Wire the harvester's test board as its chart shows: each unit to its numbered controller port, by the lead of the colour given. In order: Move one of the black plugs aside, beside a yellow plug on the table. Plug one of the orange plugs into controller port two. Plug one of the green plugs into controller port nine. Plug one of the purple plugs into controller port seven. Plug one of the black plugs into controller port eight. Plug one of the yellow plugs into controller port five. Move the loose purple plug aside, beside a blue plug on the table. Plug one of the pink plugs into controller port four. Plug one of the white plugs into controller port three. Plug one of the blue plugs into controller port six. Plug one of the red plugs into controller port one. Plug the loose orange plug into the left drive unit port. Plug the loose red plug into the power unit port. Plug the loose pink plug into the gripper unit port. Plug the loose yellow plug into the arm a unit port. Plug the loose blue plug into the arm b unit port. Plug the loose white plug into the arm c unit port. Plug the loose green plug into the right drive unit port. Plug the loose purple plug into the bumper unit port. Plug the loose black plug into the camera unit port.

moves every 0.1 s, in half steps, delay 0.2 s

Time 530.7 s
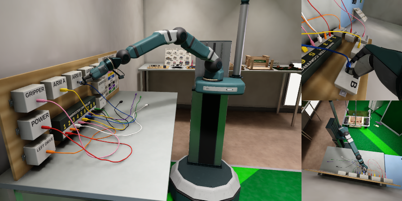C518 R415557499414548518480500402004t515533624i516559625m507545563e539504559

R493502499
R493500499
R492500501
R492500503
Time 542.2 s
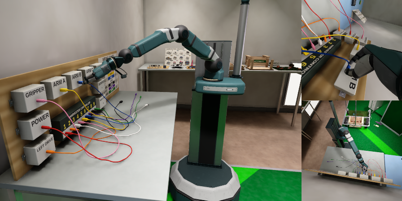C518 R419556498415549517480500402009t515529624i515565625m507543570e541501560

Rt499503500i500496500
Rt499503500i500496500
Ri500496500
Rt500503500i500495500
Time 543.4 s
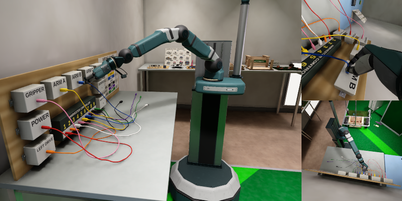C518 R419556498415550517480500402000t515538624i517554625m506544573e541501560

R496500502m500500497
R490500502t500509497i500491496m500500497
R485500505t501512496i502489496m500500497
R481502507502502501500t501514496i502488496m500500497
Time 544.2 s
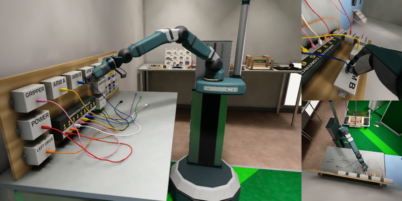C518 R418556498415549517480501402000t516537625i517551625m506544566e540503560

R476514519t501515494
R473512513500502500500
R472508510
R471506509
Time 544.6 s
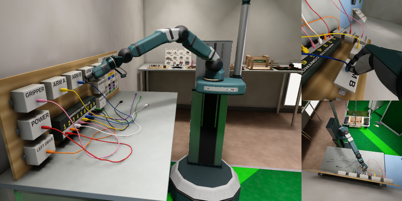C518 R418556499415549518479500402000t513540624i518552626m506545563e540502560

R471502512
R473502513
R473504513
R474506512
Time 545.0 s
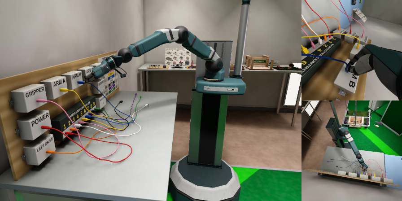C518 R418555498415550518479500402000t513539624i518551625m506545563e540503560

R474508512
hold
R475506510
hold
R474506512
hold
R473508513
R473508516
R473508519
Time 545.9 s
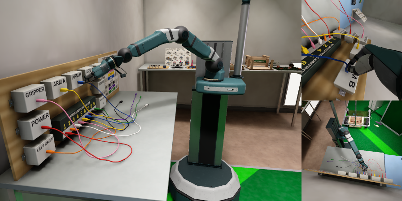C518 R418556498415550518479500402000t513539624i518551625m506545563e540503560

R473510516
R472512510
R472510508500502500500
R471506506
R472504508
R474504512
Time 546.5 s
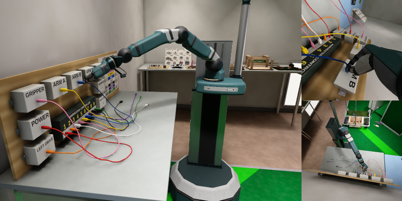C518 R418556498415550518480500402000t513539624i518551625m506545563e539503560

R480506511
R478508510
hold
hold
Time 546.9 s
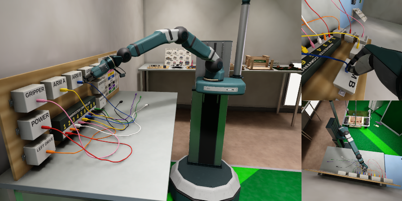C518 R417555498415550518479500402000t513539624i518551625m506545563e539504560

R490506505500500500500
R502506501
R504504498
R504504501500500500500
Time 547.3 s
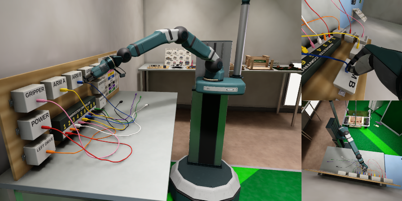C518 R417556498415550518480500402000t513539624i517551625m506545563e539503560

R503502500
R504502498
hold
hold
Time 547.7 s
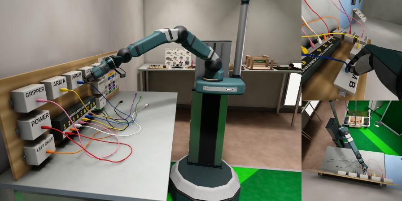C518 R417556498415550517480500402000t512539624i517551625m506545563e540502560

hold
R501500498t504513496i502487495m500500501
R500500500t503503498i500498498m500499505
R500500500t503493500i498513501m500499509
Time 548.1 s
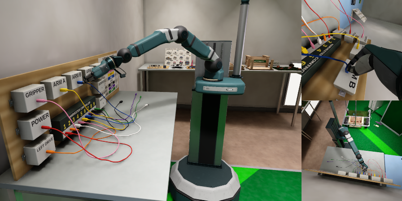C518 R417556498415550517480499402000t512539624i517551625m506545563e540502560

R502500501t502490500i498514500m500501507
R507496501t503489501i499514500m500500503
R515490497500498500500i499506500m500500502
R532480493t501498500i500502500m500500502
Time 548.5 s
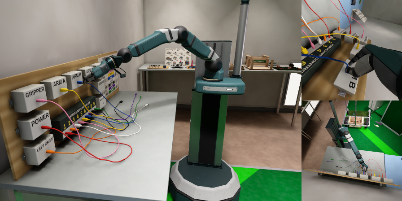C518 R418556498415550517480500402008t515531624i515563625m506545571e540502560

R548474491497498497500t500495500i500505500m500500502
R564468490487502491500m500500502
R574468490478506483500
R572472491473510479500m500499501
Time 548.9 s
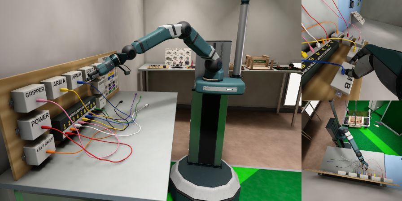C518 R428551496416553514481496402016t516525624i515568625m506544573e547493561

R565480493471512478500
R559484493473512476500
R558486494473512476500
R558488494473512476500
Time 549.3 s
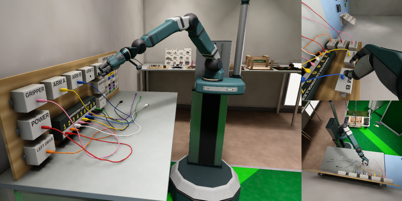C518 R441547495425566509473481406018t515524624i515569625m507543574e554486564

R559492493473512476500
R563500491473512476500
R568506492473512476500
R573518492474512475500
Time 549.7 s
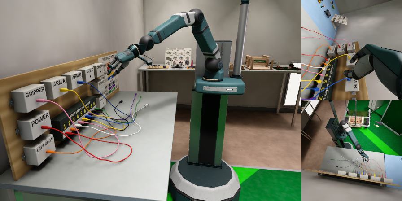C518 R454545493438578500460468414018t515524624i515570625m507543574e562480567

R579528489473510474500
R581538488473510474500
R584542488475510473500
R587544488475510473500
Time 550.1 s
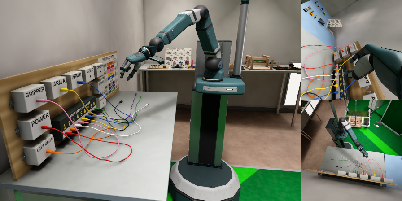C518 R471550491452587487447460425018t515524624i515570625m507543574e569475569

R588546487474510472500
R587546488477510472500
R587546488477508472500
R588546487477508472500
